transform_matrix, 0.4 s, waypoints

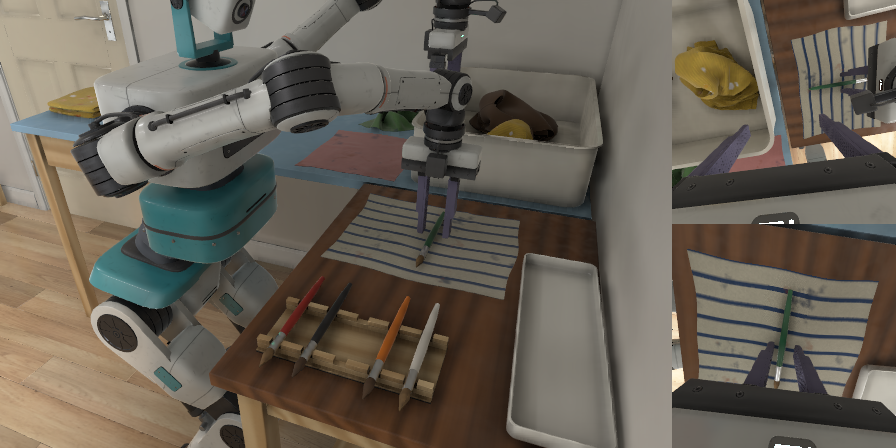R 480 55 30, 0 0 -100, 100 -6 0, 36. L 446 250 188, 0 0 -100, -7 -100 0, 128. Base. Camera 594 -775 516, -30 81 -50, 94 34 -1
right matrix: 0.058 0.998 0.000 0.480 0.998 -0.058 0.001 0.055 0.001 0.000 -1.000 0.030; gripper: 0.036
left matrix: 0.997 -0.073 -0.002 0.446 -0.073 -0.997 -0.002 0.250 -0.002 0.002 -1.000 0.188; gripper: 0.128
base: 0.000 0.000 0.000

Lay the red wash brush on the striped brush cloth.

right matrix: 0.058 0.998 0.000 0.456 0.998 -0.058 -0.001 0.002 -0.001 0.000 -1.000 0.068
left matrix: 0.997 -0.073 -0.001 0.446 -0.073 -0.997 -0.001 0.250 -0.001 0.002 -1.000 0.188
